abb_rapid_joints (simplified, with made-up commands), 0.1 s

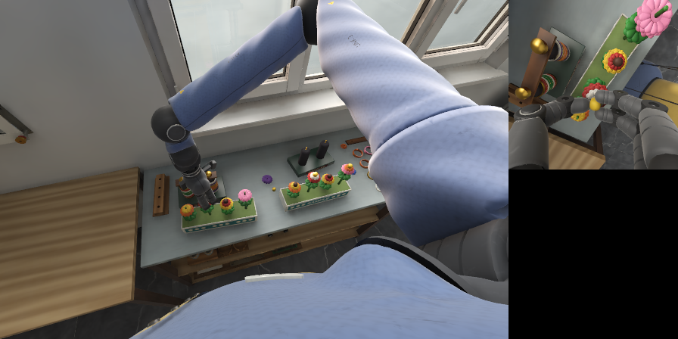R joints 92 11 -113 119 -68 -9 -10, 527 70 943, 0 1 -100, -90 -43 0, 6, tips 0 -17 159, 15 11 160, -15 13 160. Torso joints 847. Base. Head -15 55. Camera 127 -21 1652, 55 -15 -82, -26 -97 0
MoveAbsJ [92.5,11.4,-113.5,119.0,-68.3,-9.1,-9.8], v10, fine, tool0;
g_MoveTo 6.4;
Set_thumb [0.0,-16.6,158.7];
Set_index [15.2,11.4,159.7];
Set_middle [-15.2,13.2,160.3];
Set_torso [847.1];
Set_base [0.0,0.0,0.0];
Set_head [-15.0,55.0];

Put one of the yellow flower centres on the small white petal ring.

MoveAbsJ [92.3,11.5,-113.6,118.9,-68.2,-9.4,-10.0], v30, fine, tool0;
g_MoveTo 3.1;
Set_thumb [0.0,-14.7,157.6];
Set_index [15.2,9.8,158.8];
Set_middle [-15.2,11.5,159.8];
Set_base [0.0,-0.1,0.0];
Set_head [-14.9,54.9];
